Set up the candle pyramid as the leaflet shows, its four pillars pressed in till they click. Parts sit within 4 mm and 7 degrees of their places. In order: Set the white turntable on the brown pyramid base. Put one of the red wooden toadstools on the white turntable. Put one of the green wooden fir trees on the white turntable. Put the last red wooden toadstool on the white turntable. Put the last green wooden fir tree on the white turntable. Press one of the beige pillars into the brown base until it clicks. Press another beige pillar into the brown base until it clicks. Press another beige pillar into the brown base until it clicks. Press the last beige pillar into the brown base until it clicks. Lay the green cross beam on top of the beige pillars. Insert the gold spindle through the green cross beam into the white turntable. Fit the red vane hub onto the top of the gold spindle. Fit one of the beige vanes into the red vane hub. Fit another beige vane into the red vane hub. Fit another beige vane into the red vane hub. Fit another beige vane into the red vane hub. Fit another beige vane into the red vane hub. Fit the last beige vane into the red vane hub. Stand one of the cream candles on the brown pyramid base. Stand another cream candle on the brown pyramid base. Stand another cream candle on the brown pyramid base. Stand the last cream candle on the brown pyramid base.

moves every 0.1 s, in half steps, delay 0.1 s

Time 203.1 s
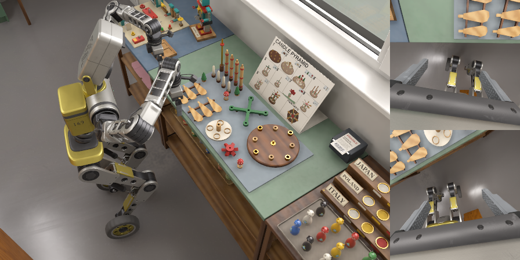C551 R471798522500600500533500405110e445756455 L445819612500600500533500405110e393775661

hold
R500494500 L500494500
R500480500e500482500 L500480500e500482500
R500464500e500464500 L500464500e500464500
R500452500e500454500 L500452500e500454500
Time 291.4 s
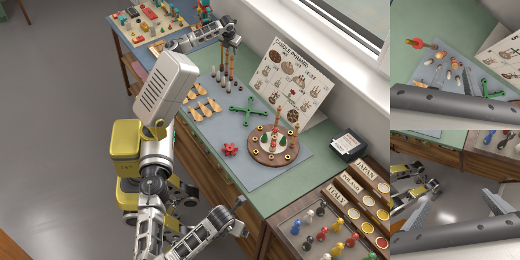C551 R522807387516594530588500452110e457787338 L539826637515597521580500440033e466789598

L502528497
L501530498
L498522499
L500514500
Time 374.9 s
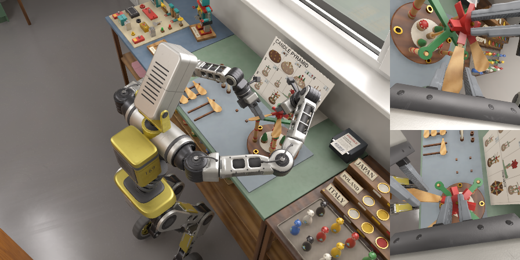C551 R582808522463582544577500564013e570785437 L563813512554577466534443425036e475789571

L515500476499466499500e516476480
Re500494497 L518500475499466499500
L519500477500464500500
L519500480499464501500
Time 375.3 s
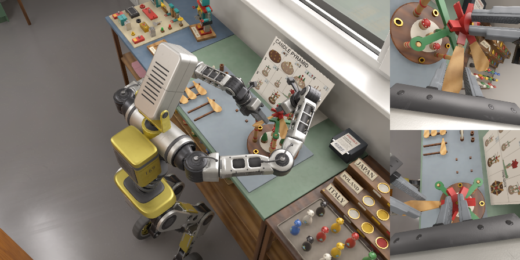C551 R582808522463582544577500564013e570785437 L566812507561577481552443437036e479784566

L519502480499466499500
L521500481499466499500
L524500481500464500500
L525500482500464500500
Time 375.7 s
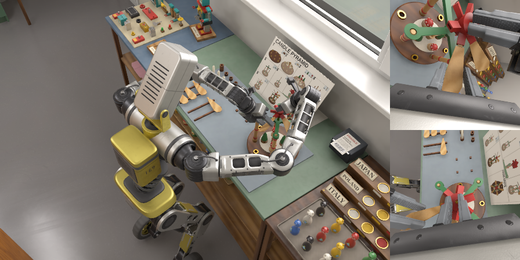C551 R582808522463582544577500564013e570784437 L570813503564577498567443453036e485780557

L522500485500468500500
L515500495500482500500
L510500504500494500500
hold
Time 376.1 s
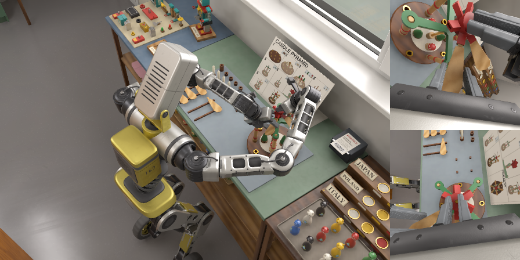C551 R582808522463582544577500564013e570784437 L574813501563577510575443467036e489778547

hold
hold
L501502501500500500516
hold
hold
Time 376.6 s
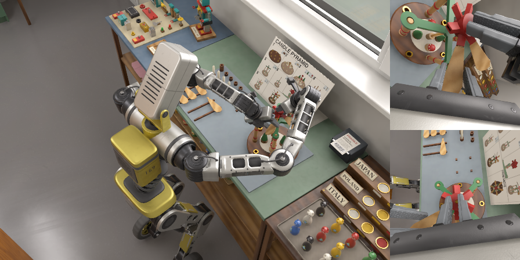C551 R582808522463582544577500564013e570784437 L574813502562577510576443467041e489778547

L500500500
L496496499
L493490499
L484482499
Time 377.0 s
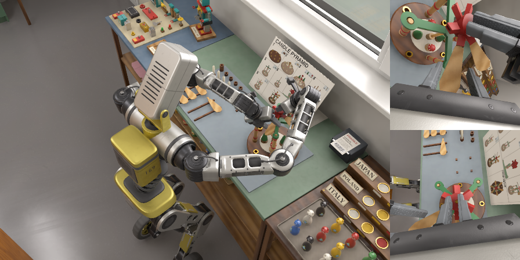C551 R582808522463582544577500564013e570784437 L574812501562577510576443467052e489778547

L475476503501498501500
L464476515502494504500
L456486532500488508500e482480527
L452506551500484511500
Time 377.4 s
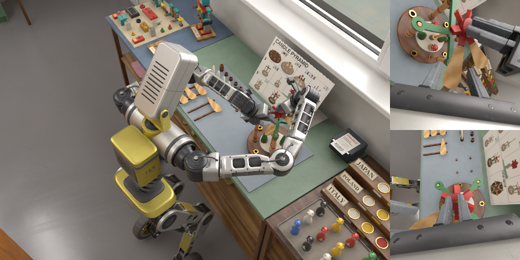C551 R582808522463582544577500564013e570784437 L569808502561578512577444468052e488776550

L451528569500480514500
L451544578500476517500
L450554582502474518500
L450558582502474518500e473516543
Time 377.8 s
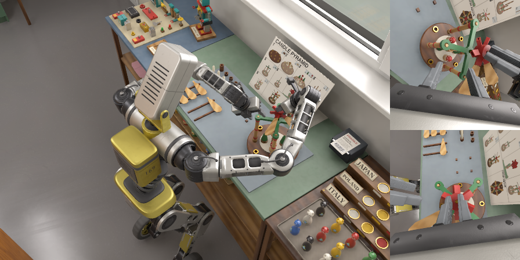C551 R582808522463582544577500564013e570785437 L558812516551583520585452480052e483776559

L451558583502474518500e471518542
L451558583502474518500e471520539
L450558582502474518500e471524536
L450556582502472518500e471524533
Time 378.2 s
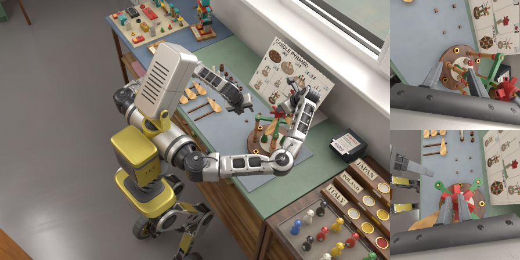C551 R582808522463582544577500564013e570784437 L547825534535589530593464496052e477780568

L450556582502472518500e470522532
L450556579502474516500e467522532
L450556579502474516500e465520531
L448556581502474518500
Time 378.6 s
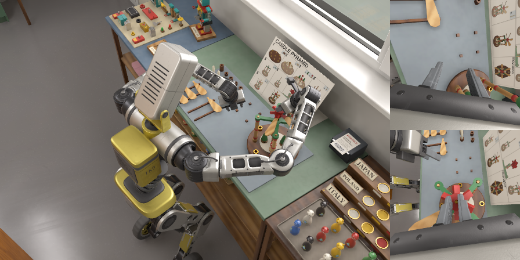C551 R582808522463582544577500564013e570785437 L536837551517592536596476515052e470785576

L450556582502474518500
L450554579502474518500
L450554579502474518500
L452556576502476516500
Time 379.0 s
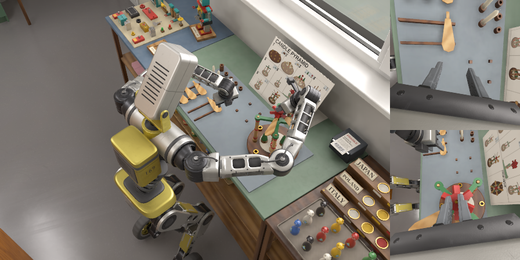C551 R582808522463582544577500564013e570785437 L525849569498592539593488533052e463791581

L454556572502476516500e478518512
L461552559502480513500
L471546545502486510500
L482540527500492506500
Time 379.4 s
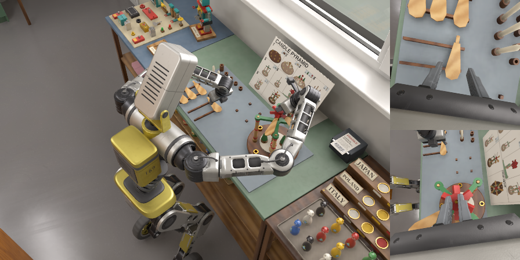C551 R582808522463582544577500564013e570785437 L516860584481591538587498549052e459795583

L493528513500496503500
L499516504
hold
hold
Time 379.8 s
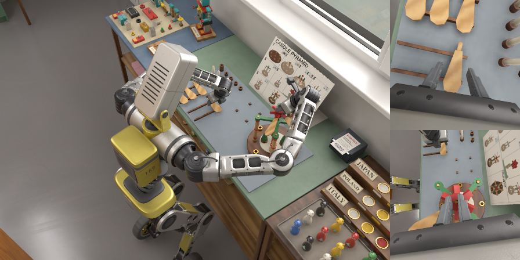C551 R582808522463582544577500564013e570785437 L513867587477590537585500553052e458799583

hold
hold
hold
L501498501
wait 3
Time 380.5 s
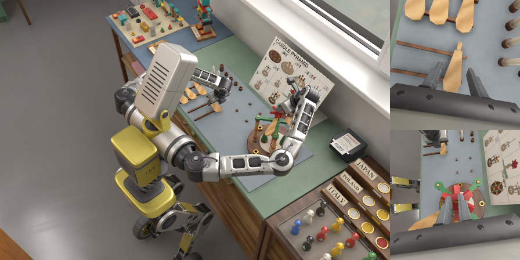C551 R582808522463582544577500564013e570785437 L513866588477590537585500552052e458799583

L503510500500500500493
L504518498
L504526498
L501528499
L500522500
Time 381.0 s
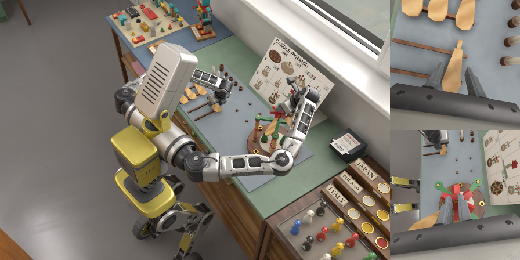C551 R582808522463582544577500564013e570785437 L514869587477590537585500553045e459801582

L501514501
hold
hold
hold
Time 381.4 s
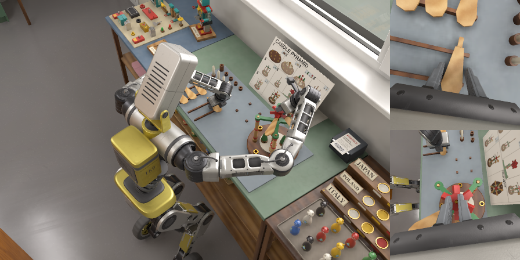C551 R582808522463582544577500564013e570785437 L514873587477590537585500552045e459802582

L500500500500500500481
hold
hold
hold
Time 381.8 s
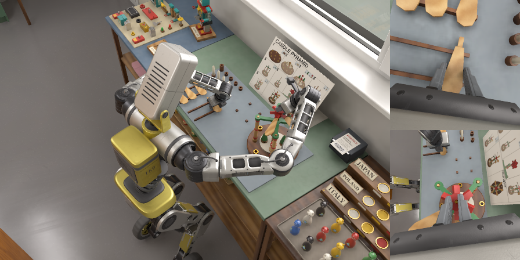C551 R582808522463582544577500564013e570785437 L514873587477590537585500552036e459802582

L500498500
L500492500
L501484499
L504474496500502500500
L507466493496508499500
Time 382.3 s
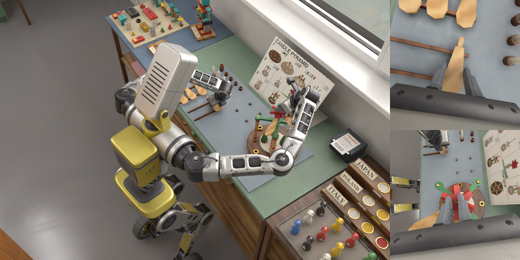C551 R582808522463582544577500564013e570785437 L514870587477590537585500552036e459802582

L512462487494516497500
L518464478490522496500e497476506
L522466471487528496500e494476506
L525466468486532495500e494480506
